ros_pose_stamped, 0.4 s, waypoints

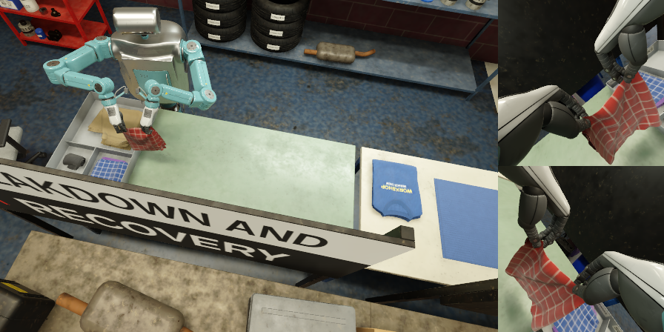R 518 -66 346, -1 8 -100, 98 19 0, 0, tips 17 47 122, 21 58 126, 3 52 123. L 520 60 348, -1 -8 -100, -98 19 0, 0, tips 19 -45 122, 21 -59 126, 5 -51 121. Base. Camera 1353 514 1585, -46 4 -89, -2 100 5
right_pose: {position: {x: 0.5184, y: -0.0655, z: 0.3461}, orientation: {x: -0.638, y: -0.769, z: -0.025, w: 0.031}}
right_gripper: {position: 0.0000}
right_thumb: {thumb_x: 0.0173, thumb_y: 0.0465, thumb_z: 0.1217}
right_index: {index_x: 0.0209, index_y: 0.0583, index_z: 0.1262}
right_middle: {middle_x: 0.0034, middle_y: 0.0518, middle_z: 0.1230}
left_pose: {position: {x: 0.5203, y: 0.0604, z: 0.3483}, orientation: {x: 0.637, y: -0.770, z: 0.028, w: 0.032}}
left_gripper: {position: 0.0000}
left_thumb: {thumb_x: 0.0191, thumb_y: -0.0454, thumb_z: 0.1224}
left_index: {index_x: 0.0215, index_y: -0.0592, index_z: 0.1256}
left_middle: {middle_x: 0.0045, middle_y: -0.0506, middle_z: 0.1214}
base: {forward: 0.0000, left: 0.0000, turn_left: 0.000}

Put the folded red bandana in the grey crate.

right_pose: {position: {x: 0.5182, y: -0.0650, z: 0.3461}, orientation: {x: -0.638, y: -0.769, z: -0.025, w: 0.030}}
right_gripper: {position: 0.0002}
right_thumb: {thumb_x: 0.0193, thumb_y: 0.0723, thumb_z: 0.1067}
right_index: {index_x: 0.0194, index_y: 0.0317, index_z: 0.1134}
right_middle: {middle_x: 0.0050, middle_y: 0.0459, middle_z: 0.1202}
left_pose: {position: {x: 0.5202, y: 0.0610, z: 0.3484}, orientation: {x: 0.637, y: -0.770, z: 0.029, w: 0.032}}
left_thumb: {thumb_x: 0.0197, thumb_y: -0.0729, thumb_z: 0.1071}
left_index: {index_x: 0.0195, index_y: -0.0350, index_z: 0.1141}
left_middle: {middle_x: 0.0046, middle_y: -0.0463, middle_z: 0.1203}
base: {forward: -0.0125, left: -0.0889, turn_left: -0.129}
